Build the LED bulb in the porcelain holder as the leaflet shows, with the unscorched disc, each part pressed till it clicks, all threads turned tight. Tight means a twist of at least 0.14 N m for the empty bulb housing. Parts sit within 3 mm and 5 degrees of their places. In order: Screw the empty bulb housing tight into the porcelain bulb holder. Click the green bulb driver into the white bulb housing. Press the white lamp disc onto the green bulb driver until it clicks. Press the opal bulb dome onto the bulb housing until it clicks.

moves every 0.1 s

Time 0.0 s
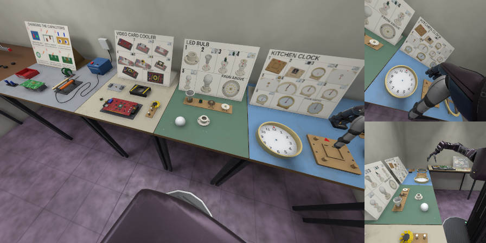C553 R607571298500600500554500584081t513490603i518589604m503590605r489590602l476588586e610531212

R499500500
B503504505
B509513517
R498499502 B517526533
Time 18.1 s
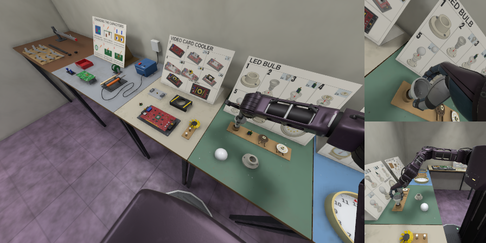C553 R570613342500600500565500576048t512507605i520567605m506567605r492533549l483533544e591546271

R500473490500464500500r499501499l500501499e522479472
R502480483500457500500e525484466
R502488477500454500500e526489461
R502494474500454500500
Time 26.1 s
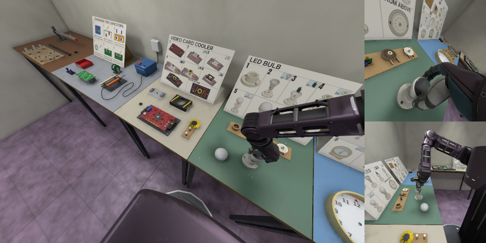C553 R576616298500600501595500470050t513507605i520569605m505570605r492536547l482535543e583523271

R498499500500499500500t500497500i500502500
R499499500500484500500m500501500
R499499500500462500500t500501500e504489491
R499499499500446500500
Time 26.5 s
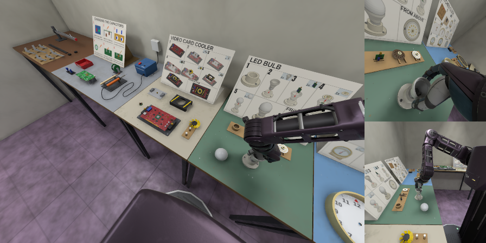C553 R576616299500600500600500502053t513505605i520571605m505571605r492536547l482535543e584522270

R498500498500440500500t500501500i500502500m500502500r500499503l500499503e530502470
R498500499500440500500e549520453
R499500500500440500500i500502500r500499503l500499502e556532438
R499499500501439500500l500500501e551535428
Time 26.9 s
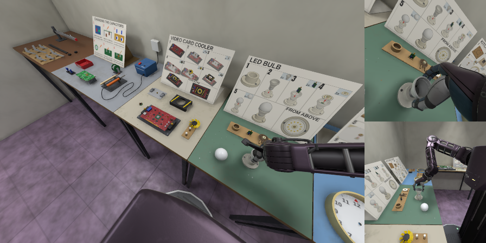C553 R575616298499600499567501575055t513506605i520573605m505573605r492535550l482534545e599526254

R499499500501440500500t499500500r500500502l500500501e539532429
R499499500501441500500l500500502e527527436
R499500500500440500500e513510457
R500500501501450501500r500500502
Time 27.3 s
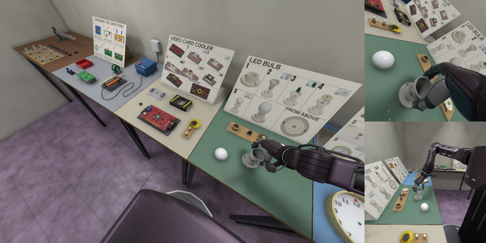C553 R575616298500600499492501600055t513506605i520573605m505574605r492535552l482534547e610536231

R500499502501465501500l500500501
R500499501501477500500e495484506
R499499500500480500500r500499502l501499502e498492502
R500499499500481500500l501499502e500501500
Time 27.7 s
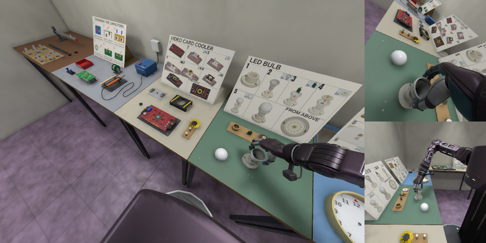C553 R575616298499600499460500591055t513506605i520573605m505573605r492535554l482533549e609530232

R500499501500481500500e501505500
R499500502500476500500r500499501
R498501501500469500500e511545487
R498500499500463500500e510549488
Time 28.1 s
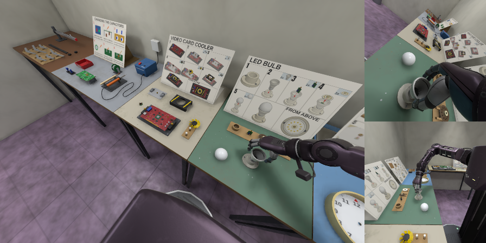C553 R575616299500600499431501572055t513505605i520573605m505573605r492534555l482533550e611538230

R499499498500458500500
R498499500500450500500
R498499501500443500500
R498500501500439500500e488507544
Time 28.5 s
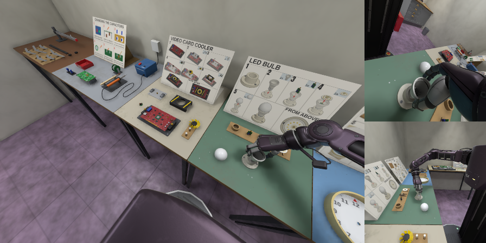C553 R575616299500600499401500512055t513505605i520573605m505573605r492533555l482533550e611551236

R498500500500439500500
R498499500500439500500
R499499499500449500500
R500499500500471499500e482472531
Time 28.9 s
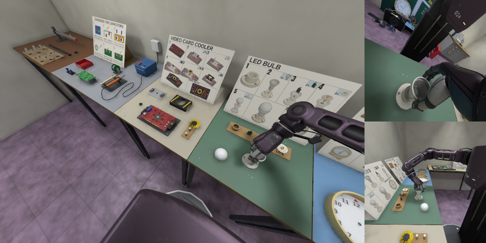C553 R575616299499600500418499442056t513505605i520573605m505573605r492533555l482533550e604549254

R500499499t500501499
hold
hold
hold
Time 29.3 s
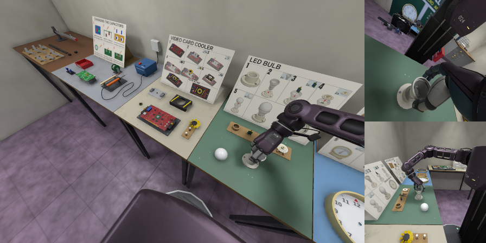C553 R575615299500600500420500440056t513505604i520573605m505573605r492533555l482533550e601543257

hold
Rt500501501
hold
R499500501
hold
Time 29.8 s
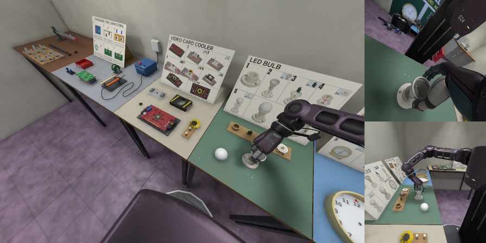C553 R575616299500600500420500440055t513506605i520573605m505573605r492533555l482533550e601543257

R498499500500499500500
hold
Rt500503500i500496500m500495500
R499500500t500498500i500495500
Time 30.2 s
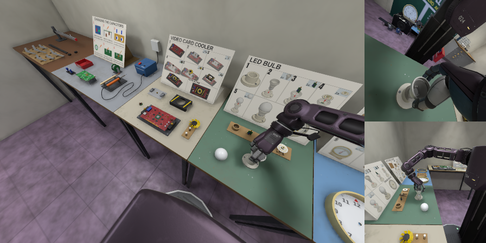C553 R575615299500600500421500439053t513506605i520571605m505571605r492533555l482533550e601543257

R499500500500501500500m500495500
Ri500495500m500495500
Rt500498500i500499500m500495500
Rt500504500i500498500m500498499
R499500500500503499500t501511500i499495500m500495499r500500498l500500498
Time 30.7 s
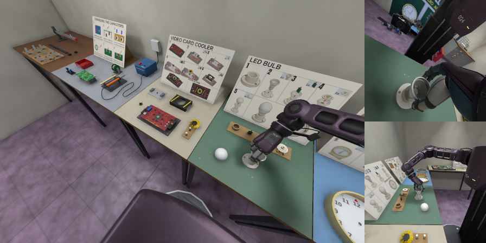C553 R575615299500600500420500440051t512504605i520569605m505567606r492533555l482533550e601544257

R500500500500521499500t501517499i499492499m500493498e508498486
R499500500500542500500m500492498r500500497
R499500499500556500500t501516499i499491499m500490498l501500498e522504456
R499500499500560500500r500500498e522507448
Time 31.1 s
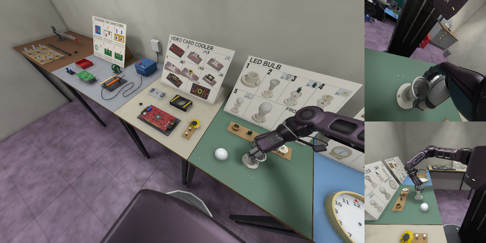C553 R575616299501600499402500481047t512507605i520567605m505567605r492533553l482533547e606544248

R499500499500560500500r500500498l501501498
R499500499500560500500t503516498r500500498l500500498
R499500499501552500500
R499500499501543500500t504516498r500500498l500500498
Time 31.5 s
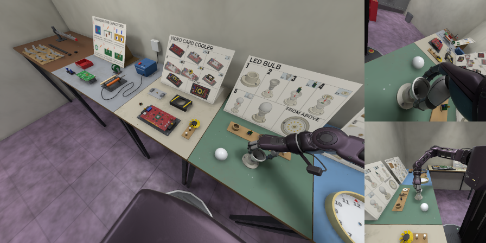C553 R575616299501600499417501556047t511507605i520567605m506567605r492533550l482533545e611542232

R498500499500538500500
R498500499500533500500e492464506
R497499498500526500500t504516499m499491498r500501499l500501499e493475506
R496500497499521501500
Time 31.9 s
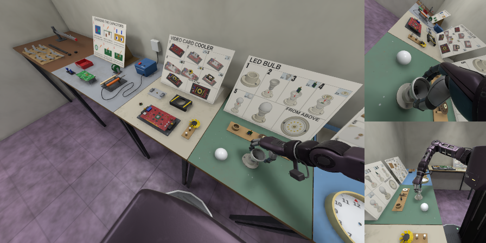C553 R575616299500600500450500586047t511507604i520567605m505566605r492533549l482534544e609531232

R496500498499520501500
R497500498500521500500
R498499498500521499500t506516499r499501499l500501499
R497500498499528499500
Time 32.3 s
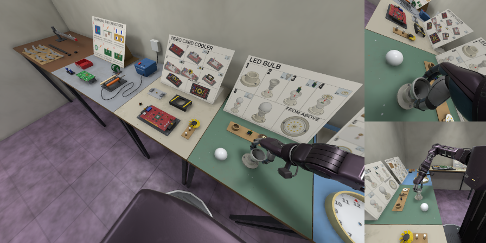C553 R575616299499600500475500597047t510507604i519567605m504567605r492534548l482534543e611539227

R497500498499543500500
R497500498500556500500e499527517
R496500499501561500500e494514537
R495500499500560500500e485492557
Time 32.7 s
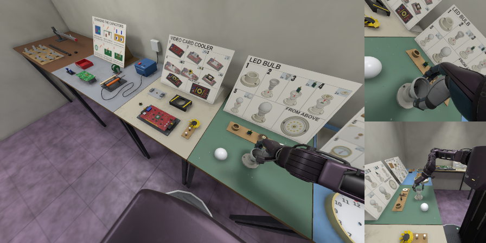C553 R575616299499600500540501592047t512508605i520568605m504567605r491535547l482535542e611548232

R494500500499560500500e470462575
R495500500499560499500e454444581
R496500500499561498500t506513499i499489499m501488498r500501499e445447573
R497500500499562499500e444460558
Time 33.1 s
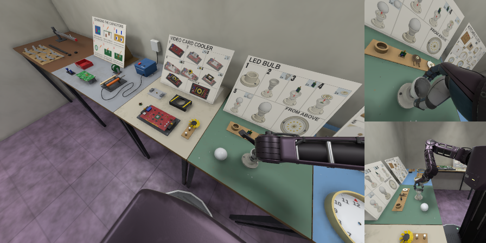C553 R575616299499600501594501535047t511509605i520569605m504568605r491535547l482535542e597531260

R497499500499562499500e451473543
R496499501500549500500e469488526
R496499502500527500500
Rt502513499
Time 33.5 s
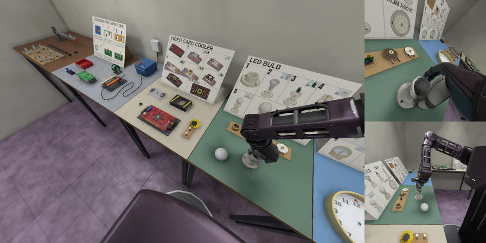C553 R575616298500600500596500471047t513508605i519569606m505568606r491536547l482535542e584525271

R497499502500501500500
hold
R498500500
hold
R498499501
Rt500514499
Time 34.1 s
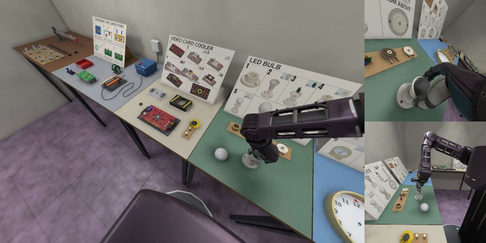C553 R576616298500600500595500470047t514508605i520569606m505567606r491536547l482535542e584525272

R499500500
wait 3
R499500500
hold
hold
Rt499515499i500491499m501491498
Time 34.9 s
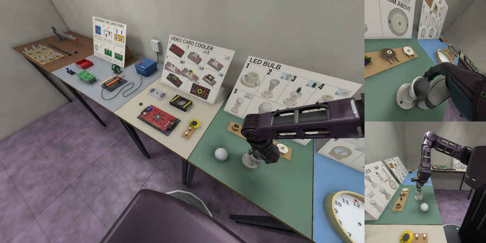C553 R576616298500600500595500470047t513507605i519567606m505566605r491536547l482535542e585525271

hold
R498499501t499509500i500495500m500495499
R496499502t500501500i499500500m499499500
R495499503t501498500i499502500m499502500
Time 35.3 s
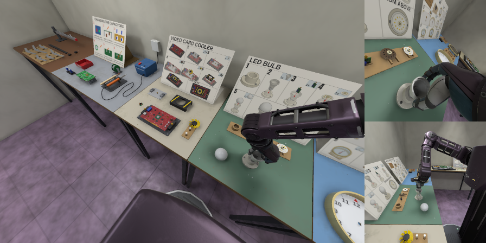C553 R576616298500600500595500470048t512507605i520568606m505567606r491536547l482535542e584525271

R496500502500499500500t501496500i499503500m500503500
R497500501500489500500
R498500501500468500500t500501500
R499499501500450500500t500502500e508487486
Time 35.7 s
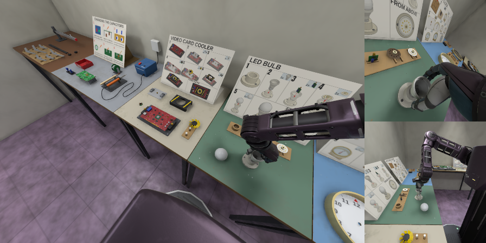C553 R575616299500600500599500487056t513504605i519572606m504572606r491536547l482535542e585524270

R499499500500442500500m500498500e520492476
R498499499500440500500e535504463
R498500499500440501500m500497500e549520447
R498500500501440501500m501497499e551529435
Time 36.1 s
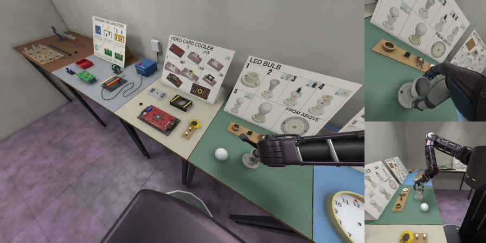C553 R575616299499600499578501563054t513506605i519572606m504572606r491536547l482535542e597525257

R499500500501440500500m501496499e544532430
R499500500501440500500e532528434
R499500500500441500500e520518447
R499499500501448501500e508503469
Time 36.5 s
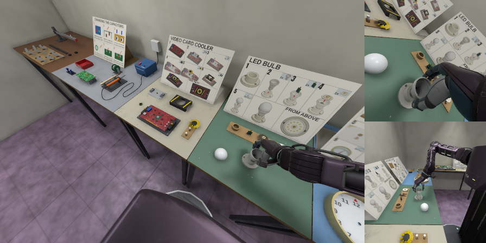C553 R575617299500600498508502600053t513506605i519572606m505571605r491536547l482535542e610535234

R499499501501461501500m500496500
R499499501501474501500e495483505
R499499500500480500500e496487505
R500499499500481500500e498496502
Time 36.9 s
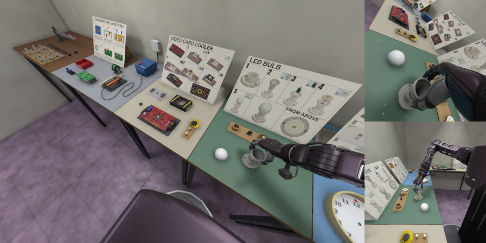C553 R575616299499600499466500594052t513505605i519571606m505569605r491536547l482535542e609530232

R500500500500481499500e500500501
R499500501500480499500m500498500
R498500501500474500500m500499500e510532487
R498500500500468500500e512549484
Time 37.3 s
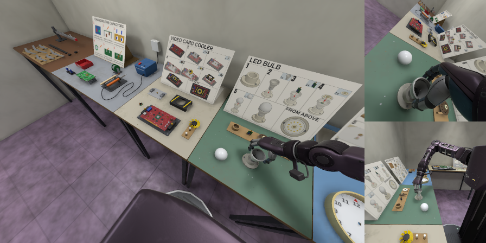C553 R575616299501600499441501581053t514505605i519571606m504568605r491536547l482535542e610534232

R499500498500463501500m500501500
R499499499500456500500t499502500
R498499501500448500500m500501500
R498499501500441500500e491515538
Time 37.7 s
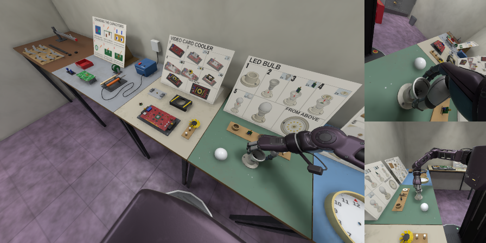C553 R575616299500600499406501535053t513505605i519571606m504570606r491536547l482535542e611549234

R499500500500440500500t500501500e486506545
R498500500500439500500
R498500500500439500500
R499500500500456499500e477475543
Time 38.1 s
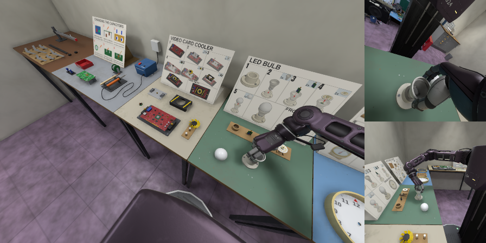C553 R575617299499600500410499456053t514505605i519571606m504570606r491536547l482535542e605550251

R500499500500477499500
hold
R500500498500499499500
hold
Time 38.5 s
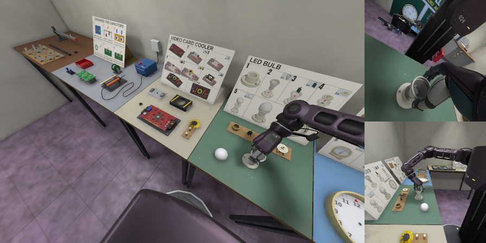C553 R575616299500600500421499439053t513505605i519571606m504570606r491536547l482535542e601545258

R499499500
hold
Rt499501500i501499500m501497500r500499504l500499503
Rt499503500i501497500m501495500r500498509l500498508
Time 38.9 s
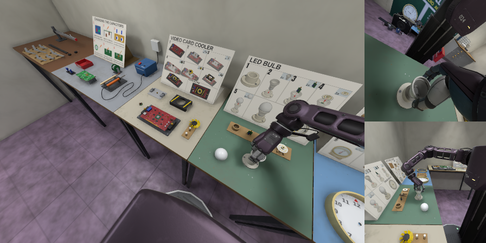C553 R575616299500600500421500439052t513506605i519571606m505570606r492535547l482535543e601544257

Rm501495500
Rt500498500i500497500m500500499
R499500500500501500500t500502500i500499500m500497499
Rt500510499i499497499m500494498r500500499l501500499
